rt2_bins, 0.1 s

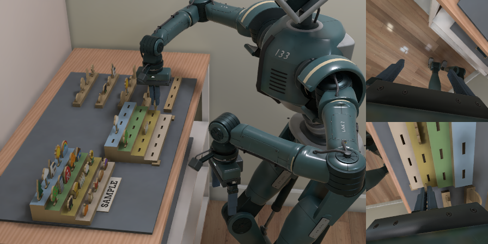R 396 -329 84, -1 0 -100, 90 -43 -1, 4. L 369 282 130, 0 0 -100, 0 -100 0, 110. Base. Camera 799 1442 1129, -23 -82 -53, -96 29 -2

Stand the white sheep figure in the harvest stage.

0 135 140 127 128 128 128 255 128 128 128 128 128 128 0 128 128 128
